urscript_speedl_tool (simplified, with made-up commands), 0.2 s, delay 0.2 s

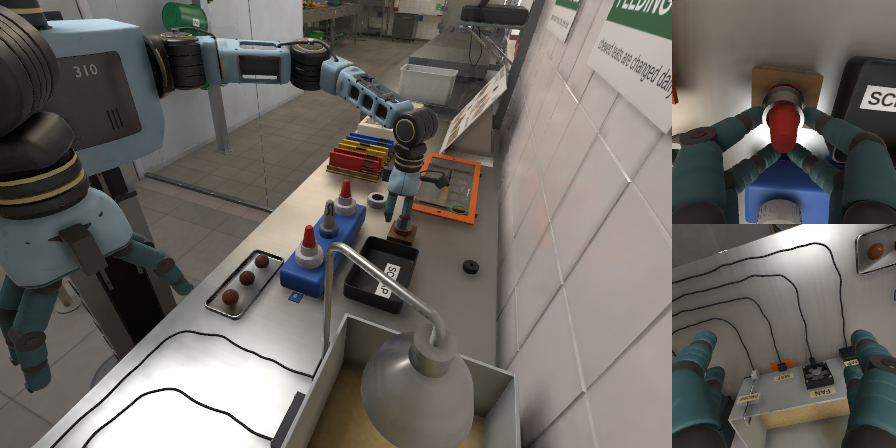R -207 271 204, 0 100 0, 61 0 79, 112, tips 19 -66 131, 19 66 131, -19 66 131, -19 -66 131. L 167 449 639, -1 100 1, -28 0 -96, 28, tips 19 21 131, 19 -23 131, -19 -10 128, -19 11 128. Camera 515, 3 60 80, 100 -5 0

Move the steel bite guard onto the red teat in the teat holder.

right: speedl(in_tool([0.000, 0.000, 0.000, 0.00, 0.00, 0.00]), a=5)
right: rq_move(0)
right: set_thumb([0.000, 0.000, 0.000])
right: set_index([0.000, 0.000, 0.000])
right: set_middle([0.000, 0.000, 0.000])
right: set_ring([0.000, 0.000, 0.000])
left: speedl(in_tool([0.000, 0.000, 0.000, 0.00, 0.00, 0.00]), a=5)
left: rq_move(227)
left: set_thumb([0.000, 0.011, 0.000])
left: set_index([0.000, -0.015, 0.006])
left: set_middle([0.000, -0.002, -0.004])
left: set_ring([0.000, -0.001, -0.002])
